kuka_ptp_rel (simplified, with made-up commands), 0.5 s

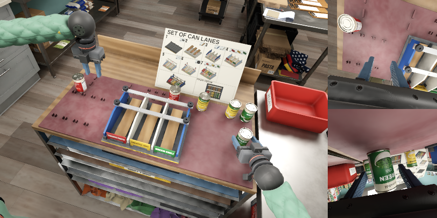R joints 109 80 -116 119 -124 14 35, 783 -396 59, 81 47 -34, -50 87 0, 75. L joints 113 57 -92 115 -71 100 -105, 658 270 195, 0 0 -100, 26 -97 0, 40. Torso joints 528. Camera 190 -282 756, 60 27 -75, 48 -87 7

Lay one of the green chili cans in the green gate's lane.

R: PTP_REL {A1 -1.55, A2 -0.32, A3 0.76, A4 -0.33, A5 -2.09, A6 -0.48, A7 1.78}
R: GRIP(35.4)
